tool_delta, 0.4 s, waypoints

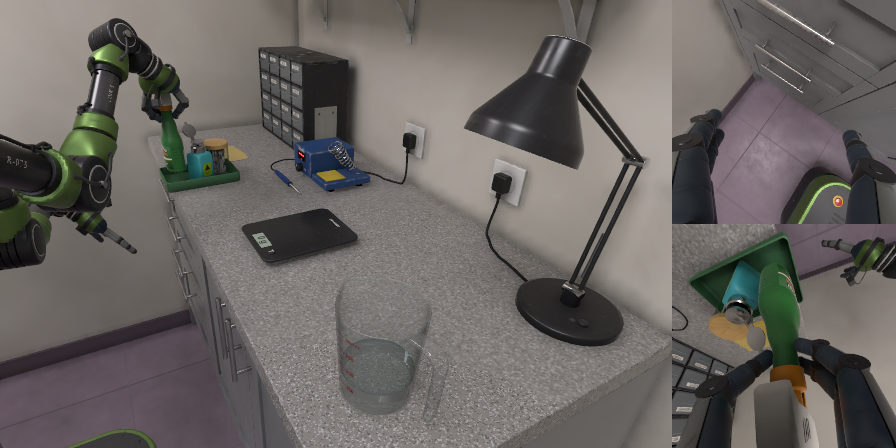R -431 289 1121, -15 83 54, -97 -2 -25, 19, tips 0 -18 145, 12 19 147, -12 17 146. L -661 696 1144, 26 87 43, 85 0 -52, 126, tips 0 75 145, 12 -74 147, -12 -74 147. Camera 1397, 1 47 88, 100 -2 0

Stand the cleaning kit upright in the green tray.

R523499533500500500485t500522491i500477490m500483492 L500500500500500500500
